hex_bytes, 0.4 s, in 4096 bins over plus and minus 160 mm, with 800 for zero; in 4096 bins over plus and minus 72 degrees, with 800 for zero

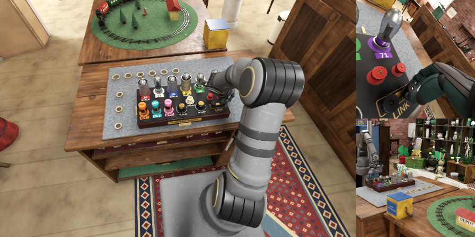R 218 637 525, -1 100 0, 82 0 57, 19, tips 12 21 105, 18 53 106, 3 52 105. Base. Head -9 56. Camera 725, 0 83 56, 100 0 0

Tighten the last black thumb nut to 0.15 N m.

7F180580C7FE802CD9F358067F17FF80480E802800800800800800800800800
